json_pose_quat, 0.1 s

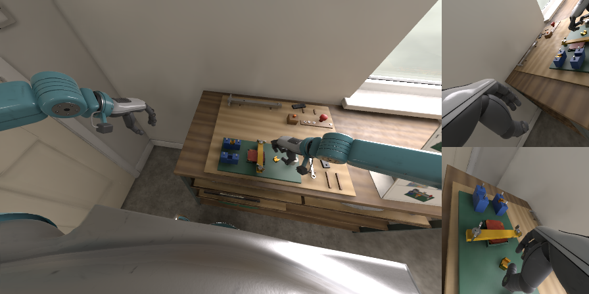R 454 -174 63, 0 0 -100, 79 62 0, 15, tips 17 26 106, 17 68 107, 6 44 74. L 411 320 199, 0 0 -100, -94 34 0, 33, tips 15 -23 124, 23 -70 126, 7 -71 126. Base. Camera 129 12 589, 53 9 -84, 17 -99 0
{"right": {"position": [0.454, -0.174, 0.063], "rotation": [0.000, 0.438, 0.899, -0.002], "gripper": 0.015, "thumb": [0.017, 0.026, 0.106], "index": [0.017, 0.068, 0.107], "middle": [0.006, 0.044, 0.074]}, "left": {"position": [0.411, 0.320, 0.199], "rotation": [0.001, -0.574, 0.819, -0.001], "gripper": 0.033, "thumb": [0.015, -0.023, 0.124], "index": [0.023, -0.070, 0.126], "middle": [0.007, -0.071, 0.126]}, "base": [0.000, 0.000, 0.000]}

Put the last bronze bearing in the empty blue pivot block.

{"right": {"position": [0.453, -0.175, 0.065], "rotation": [0.000, 0.507, 0.862, -0.002], "gripper": 0.013, "thumb": [0.017, 0.025, 0.106], "index": [0.017, 0.067, 0.107], "middle": [0.006, 0.044, 0.075]}, "left": {"position": [0.411, 0.321, 0.199], "thumb": [0.015, -0.022, 0.124]}}
